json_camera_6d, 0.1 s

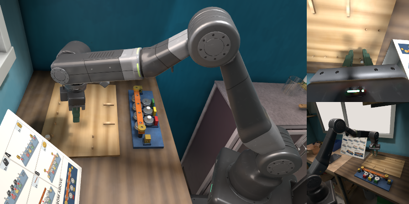R -264 45 751, -21 75 62, 32 65 -68, 28. Base. Camera 1509, 17 -75 -64
{"arm": {"position": [-0.264, 0.045, 0.751], "rotation": [0.922, -0.054, 0.382, 0.322, 0.655, -0.684], "gripper": 0.028}, "base": [0.000, 0.000, 0.000]}

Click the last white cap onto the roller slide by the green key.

{"arm": {"position": [-0.314, 0.062, 0.733], "rotation": [0.876, -0.163, 0.453, 0.444, 0.639, -0.628], "gripper": 0.028}, "base": [0.000, 0.000, 0.000]}
